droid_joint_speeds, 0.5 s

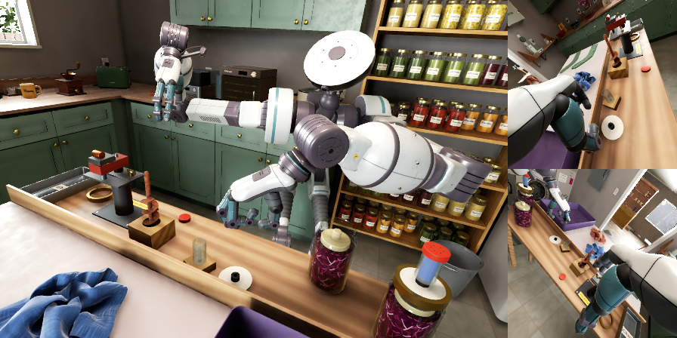R joints -35 68 120 127 103 -97 17, 371 -548 324, 0 0 -100, 100 0 0, 119, tips 21 -14 152, 30 130 154, 6 130 155. L joints 124 10 -74 82 92 -68 -9, 747 -250 163, 0 -2 -100, -18 98 -2, 23, tips 24 -28 134, 25 -87 135, 9 -54 93. Torso joints 286. Camera 1233 -229 532, -91 -4 -41, -7 100 7

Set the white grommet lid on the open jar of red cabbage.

[0.00, 0.00, 0.00, 0.00, 0.00, 0.00, 0.00, 0.00, 0.000, 0.000, 0.000, 0.000, 0.000, 0.000, 0.000, 0.000, 0.000, -0.20, -0.13, 0.01, -0.23, 0.14, -0.03, -0.67, 0.86, 0.002, -0.009, -0.002, 0.004, 0.014, -0.004, 0.000, 0.000, -0.002, 0.000]
